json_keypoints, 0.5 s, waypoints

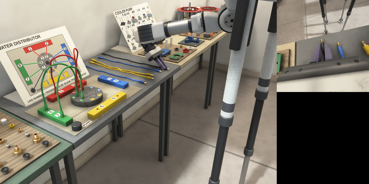R 659 -84 16, -69 -15 -71, -21 98 0, 12. Base. Camera -303 1047 641, 64 -61 -47, -70 -72 -2
{"arm": {"points": [742.1, -65.7, 100.4, 662.4, -99.7, 15.8, 655.7, -68.2, 15.7]}, "base": [0.0, 0.0, 0.000]}

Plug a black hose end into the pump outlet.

{"arm": {"points": [715.6, -95.7, 248.2, 675.5, -74.2, 136.7, 672.4, -55.5, 143.2]}, "base": [0.1, 0.0, 0.000]}
